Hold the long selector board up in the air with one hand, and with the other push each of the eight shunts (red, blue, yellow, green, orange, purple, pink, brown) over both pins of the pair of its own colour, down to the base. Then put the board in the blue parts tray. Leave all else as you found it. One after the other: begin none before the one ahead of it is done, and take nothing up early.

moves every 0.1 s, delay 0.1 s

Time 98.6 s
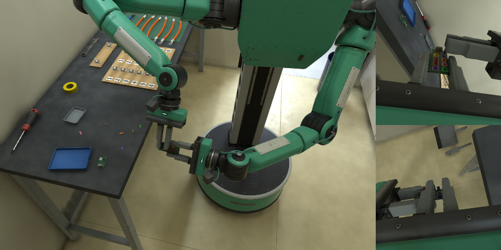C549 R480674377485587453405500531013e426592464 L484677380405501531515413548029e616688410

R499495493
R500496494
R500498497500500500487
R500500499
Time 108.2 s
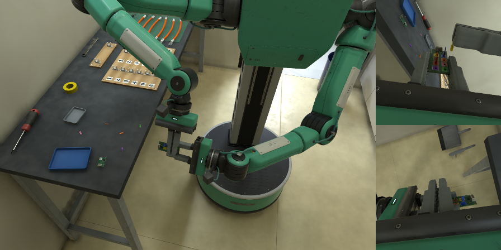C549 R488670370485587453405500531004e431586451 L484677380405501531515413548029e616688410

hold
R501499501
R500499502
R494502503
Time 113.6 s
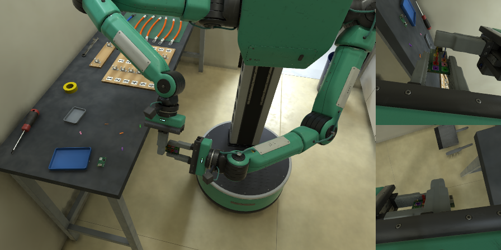C549 R479677374485587453405501531000e427590460 L484677380405501531515413548029e616688410

R473493503500487502500
R470494509501474504500
R473496513502468505500
R478498515502466506500
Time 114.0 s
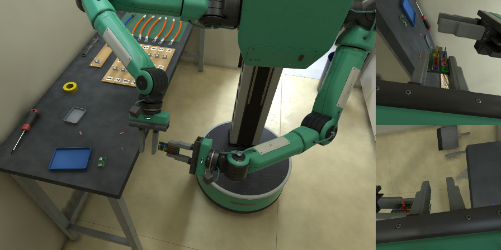C549 R467674374492587451401498512026e423599476 L484677380405501531515413548029e616688410

R481500518503463508500
R484501522504461510500e505551529
R486502525505459512500e505533522
R488504526506458513500
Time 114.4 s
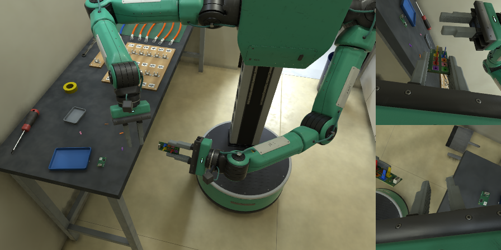C549 R458674382509589456410489459026e423624494 L484678380405501531515413548029e616688410

R491505526506458513500
R493505525507459514500
R495506525507459514500
R496507526507458514500
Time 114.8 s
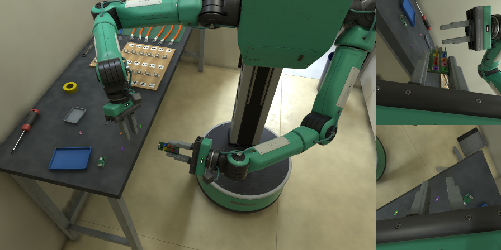C549 R453677392515595471454481413026e425631499 L484677380405501531515413548029e616688410

R497507526507459514500
R498508526507459513500
R500509525506458512500e500496502
R500510525506458510500e501499504
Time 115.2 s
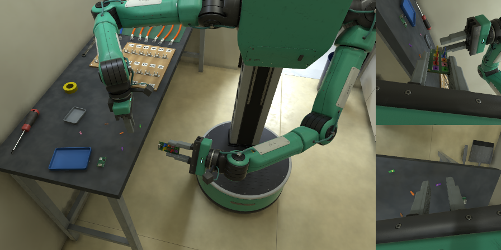C549 R452680403508599489516488402026e425631500 L484677380405501531515413548029e616688410

R501510526505457509500e502502510
R502512526504457507500e504507513
R502515527504457505500
R503516527503457503500
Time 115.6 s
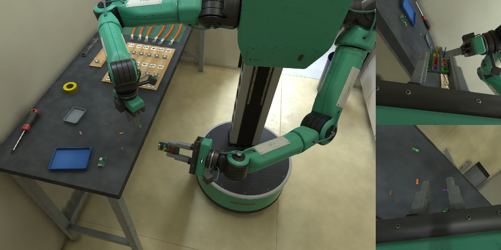C549 R452686414499600498573500432026e426633505 L484678380405501531515413548029e616688410

R503520527502457501500
R504526527501458499500
R504530524501463498500
R503527516500480498500
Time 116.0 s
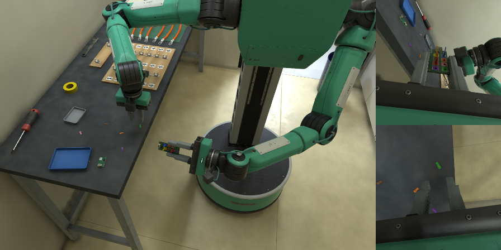C549 R453695425498600500599502489026e431640516 L484677380405501531515413548029e616688410

R502520508500494499500
R502509503
hold
hold
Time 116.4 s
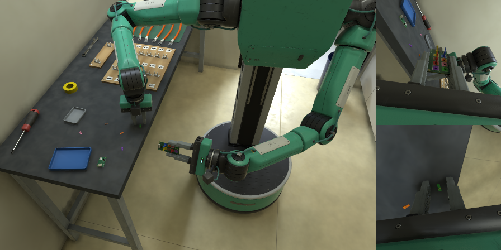C549 R453704430500600500600500507026e433642520 L484677380405501531515413548029e616688410

R501499501500500500490
R500500501
R500502502500499501500
R500504502
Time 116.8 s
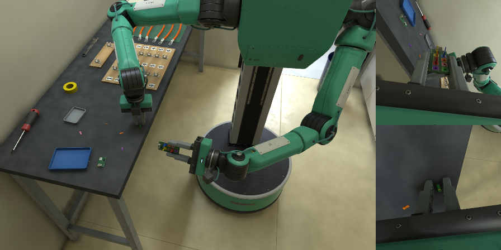C549 R453704430500600500600500507016e433642520 L484677380405501531515413548029e616688410

R501504501500499500500
R501504501
R501504501
R501499501
